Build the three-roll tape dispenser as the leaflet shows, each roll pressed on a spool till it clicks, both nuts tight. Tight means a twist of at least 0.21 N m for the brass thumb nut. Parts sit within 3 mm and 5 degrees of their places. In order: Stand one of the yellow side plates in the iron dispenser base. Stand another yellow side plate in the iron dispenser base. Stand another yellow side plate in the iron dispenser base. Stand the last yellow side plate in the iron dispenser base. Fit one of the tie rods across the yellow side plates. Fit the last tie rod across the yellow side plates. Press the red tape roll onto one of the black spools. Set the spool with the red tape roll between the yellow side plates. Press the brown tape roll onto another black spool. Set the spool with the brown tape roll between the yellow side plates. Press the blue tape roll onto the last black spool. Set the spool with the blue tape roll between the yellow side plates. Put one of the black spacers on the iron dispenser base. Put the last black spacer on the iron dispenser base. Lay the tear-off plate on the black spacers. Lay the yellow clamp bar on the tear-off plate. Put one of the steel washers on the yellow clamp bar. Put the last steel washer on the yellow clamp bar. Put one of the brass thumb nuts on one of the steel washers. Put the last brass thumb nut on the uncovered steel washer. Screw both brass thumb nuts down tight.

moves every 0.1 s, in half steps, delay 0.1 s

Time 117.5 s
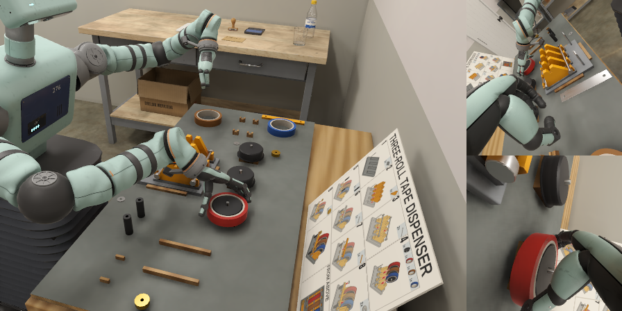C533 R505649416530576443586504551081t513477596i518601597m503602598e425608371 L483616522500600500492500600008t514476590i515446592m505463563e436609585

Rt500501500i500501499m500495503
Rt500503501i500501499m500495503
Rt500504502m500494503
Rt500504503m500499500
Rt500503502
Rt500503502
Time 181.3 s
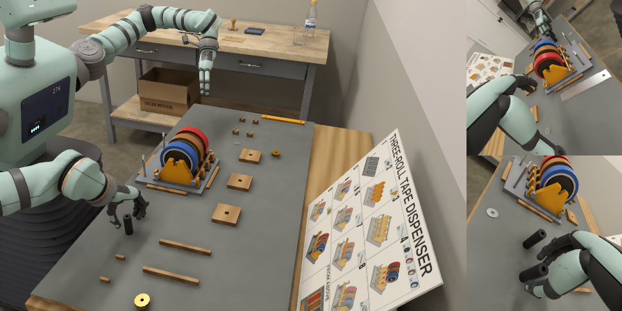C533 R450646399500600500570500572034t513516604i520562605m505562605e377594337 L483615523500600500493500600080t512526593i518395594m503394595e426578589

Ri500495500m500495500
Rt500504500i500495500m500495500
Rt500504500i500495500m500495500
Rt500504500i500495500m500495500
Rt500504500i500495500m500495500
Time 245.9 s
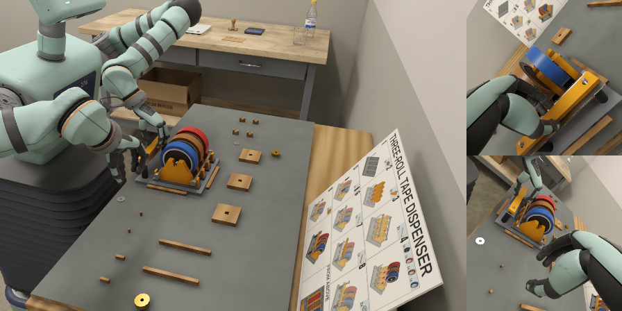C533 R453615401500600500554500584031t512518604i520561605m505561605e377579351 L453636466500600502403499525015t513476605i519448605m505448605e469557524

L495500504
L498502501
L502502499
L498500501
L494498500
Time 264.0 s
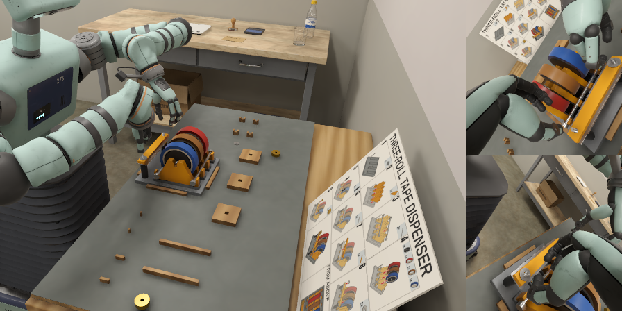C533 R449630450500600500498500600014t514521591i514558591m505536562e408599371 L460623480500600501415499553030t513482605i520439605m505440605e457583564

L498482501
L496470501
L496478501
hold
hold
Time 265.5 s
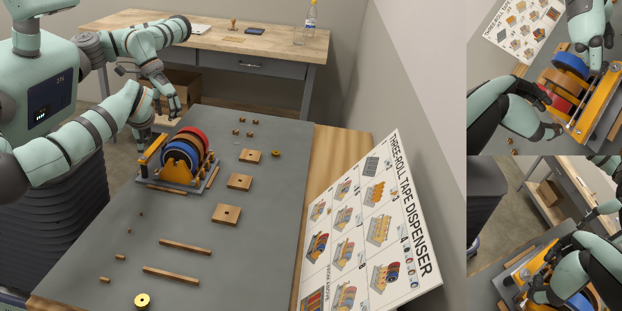C533 R449630450500600500498500600014t514521591i514558591m505536562e408598371 L460619480500600501415499553030t513482605i520439606m505440605e457580564

Lt500524499i494476498m500522468
Lt500523497i494479496m499515466
Li495487497m500505475
hold
Lm501501494
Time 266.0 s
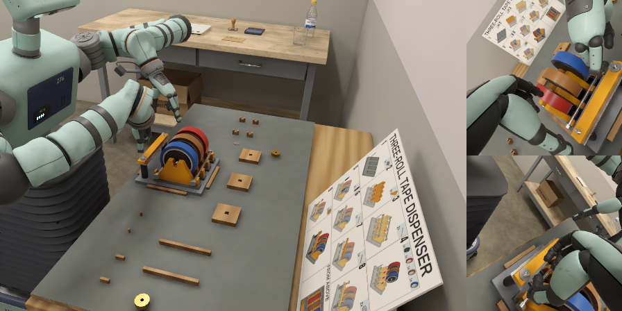C533 R449630450500600500498500600014t514521591i514558591m505536562e408598371 L460619480500600501415499553057t512507604i514412604m504463569e457580564

hold
R500494492500504500500 L507502504500496500500t500492500i499505502
R500490473500510500500 L522510512500488500500t500487496i499510499m500500499
R500484452500516500500 L542522523500480500500t500484489i499511496
R503478432500524500500 L559532530500472500500t500487487i500511490
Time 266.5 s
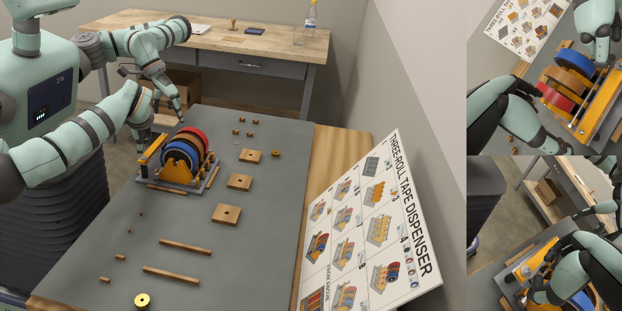C533 R450629447500600500502500600014t514521591i514558591m505537562e406598370 L462621481499600501413499549051t513503603i513416605m505464563e457581565

R505474417500528500500 L572538537499466498500t501489490i501511487
R504472409500530500500 L577540540499464498500t501489495i501510490
R504470407498532501500 L579542541499464498500i501510495
R504470407498532501500 L581544541499462498500t500495500i500503499
R504472409500532500500 L581542541499462498500i500505500
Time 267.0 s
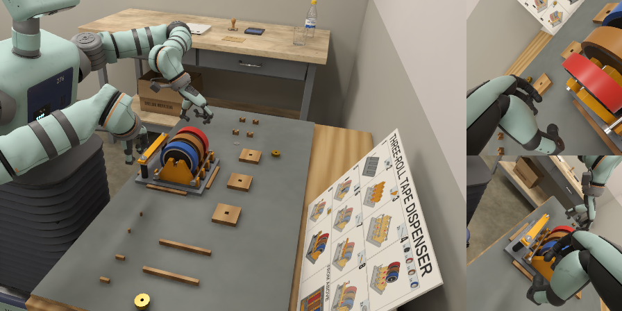C533 R451622424500600500528500596014t514521591i514558591m505537562e389592360 L482632490499600501402499520023t514485591i513434591m505464562e456587570

R505474413500530500500 L579542541499462498500t500502500i500501500
R505476425498526501500 L579542541499462496500t500499499i501503499m500500498
R502480445498520501500 L577542540501464496500t500499500i500502500m500499500
R501486468498512501500 L567534534501470498500t500500499i500502500m500499500
R498492488 L550526527499476498500t500497499i500505499m500500499
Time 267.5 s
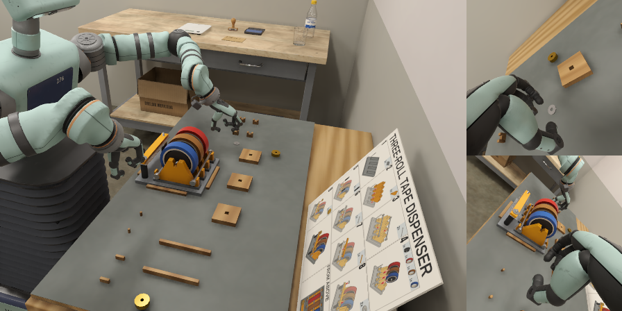C533 R453616403500600500552500586014t514521591i514558591m505537562e376587356 L505644501499600500401499484019t513483590i514438591m505463561e457594569

L530514518499484498500t501500500i500501500m500501501
L511504507t500497500i500503500m500501499
Lt500501501i499498501m500500501
Li500498501
R499498502
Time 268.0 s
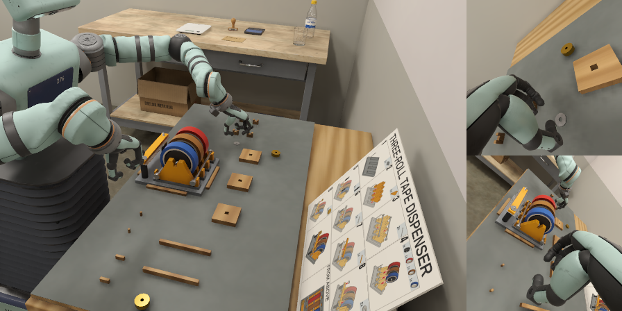C533 R453616401500600500553500585014t514521591i514558591m505537562e375586356 L512649505499600500404500473016t514481590i514441591m505464562e458597567

Li500499500
hold
R499498502
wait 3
L499508502
L497520503499500498500
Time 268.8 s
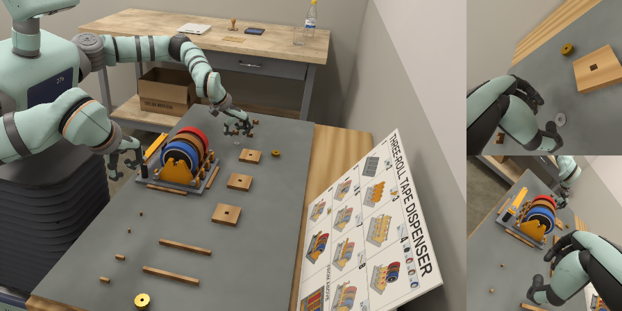C533 R453616401500600500553500585014t514521591i514558591m505537562e376587356 L512649505500600500404500473018t514482591i514439592m505463562e458597567

L497528503
L498528501
L498522501
L496516501
L498506501
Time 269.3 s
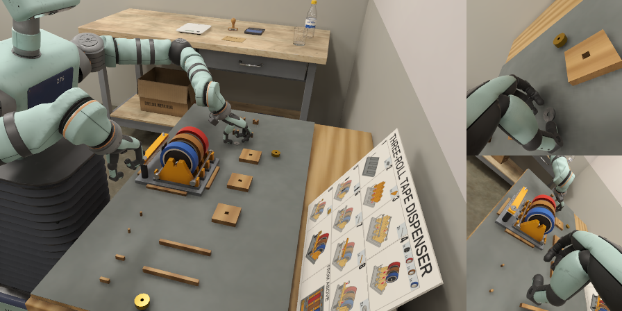C533 R453616401500600500553500585014t514521591i514558591m505537562e376587356 L512656505500600500404500473018t514482591i514439592m505463562e458601567

L498500501
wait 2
Lt501495500i501504501
hold
Li501505500
Li500505500
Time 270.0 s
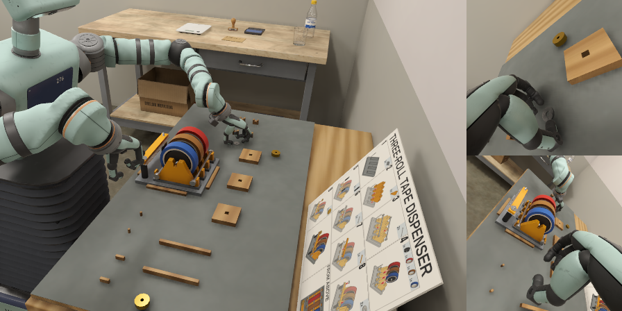C533 R453616401500600500553500585014t514521591i514558591m505537562e376587356 L512657505501600500404501473015t514480591i514440592m505463562e458601567

Lt500498500i500505500
Li500505500
L496500501t500498500i500505500
Lt500497500
Li500504501
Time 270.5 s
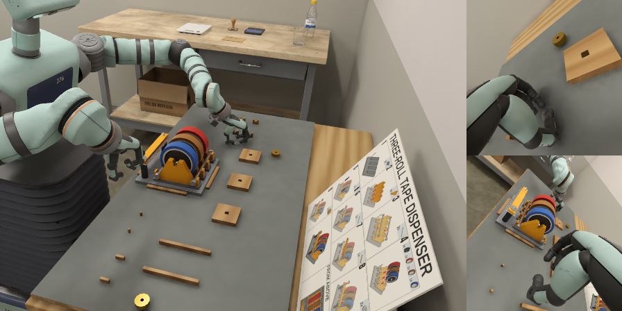C533 R453616401500600500553500585014t514521591i514558591m505537562e376587356 L512657505501600500404501473009t514476590i515446591m505463562e458601567

Lt500499500i500501500
Lt500500499i500502499
Lt501498498i501503498m500500498
Lm500500497
Lt501497499i501504499
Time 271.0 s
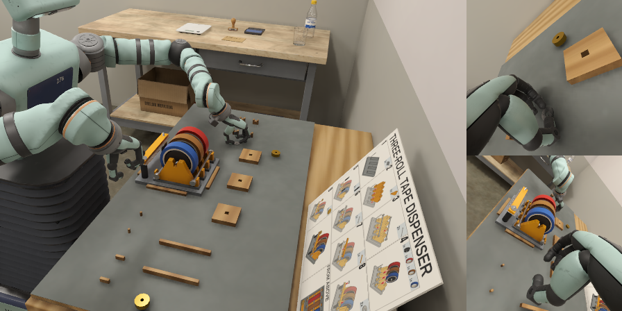C533 R453616401500600500553500585014t514521591i514558591m505537562e376587356 L512657505501600500404501473007t514476590i515448591m505463562e458601567

L498496501t500497499m500500497
L498490501t500496499i501505499m500500497
L498484501t500495498i501506498
L496480501t500494498i501506498m500500497
L496476501
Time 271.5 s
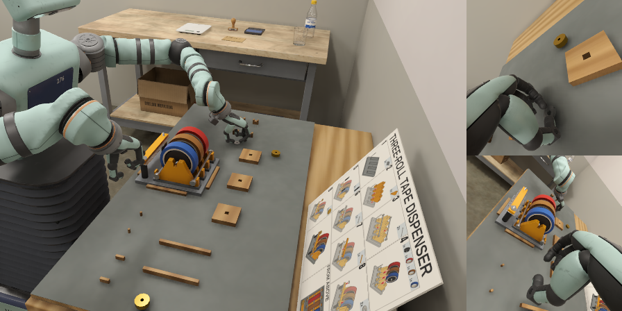C533 R453616401500600500553500585014t514521591i514558591m505537562e376587356 L512655505500600500404500473006t515475590i516449592m505463557e458601567

L499472502m500500498
L499478502i500507497m500500498
L499488502t500493497
L498494501
Lm500499499
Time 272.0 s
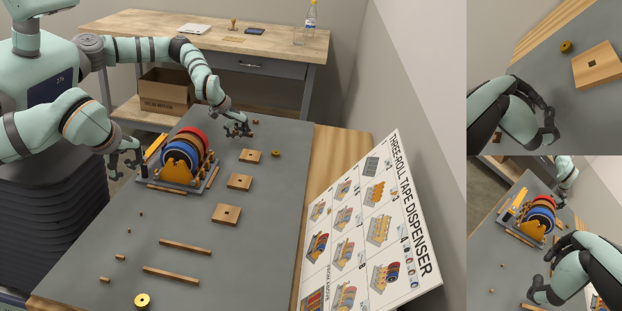C533 R453616401500600500553500585014t514521591i514558591m505537562e376587356 L512651505500600500404500473006t514475591i515449592m505463554e458598568

Lt501495498i501505497m500499499
L489494499t501497499i501503498m500499500
L475488493m500500501
L458480483m500501502
L439472476m500501502
